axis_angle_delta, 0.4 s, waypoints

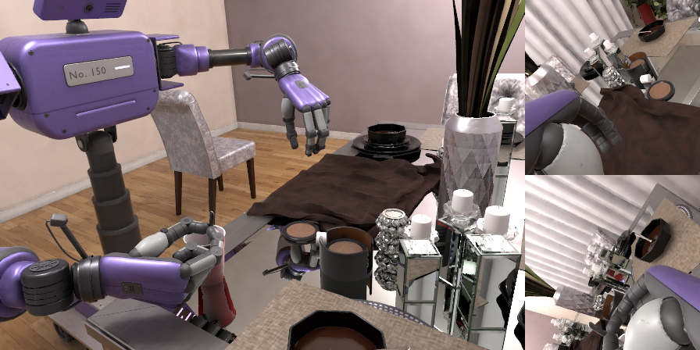R 857 -256 149, 2 99 11, 96 1 -27, 0, tips 28 67 196, 32 92 198, 12 77 115, -18 73 103, -38 71 93. L 766 312 165, 1 -1 -100, -93 37 -1, 69, tips 27 -35 218, 41 -130 220, 11 -131 219, -17 -70 115, -38 -68 104. Camera 1415 -779 568, -57 74 -37, 81 58 -8

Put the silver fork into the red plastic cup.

right position: 0.0 -0.5 -0.2; rotation: -0.85 0.38 -0.37 0.5; thumb: 0.0 -0.4 0.0; index: 0.0 0.4 0.0; middle: 0.0 0.0 0.0; ring: 0.0 0.0 0.0; little: 0.1 0.0 0.0
left position: -0.8 8.1 -1.1; rotation: 0.18 0.26 0.95 3.4; gripper: 6.4; thumb: 0.0 -0.2 0.0; index: 0.0 0.2 0.0; middle: 0.0 0.3 0.0; ring: 0.0 0.0 0.1; little: 0.0 0.0 0.1
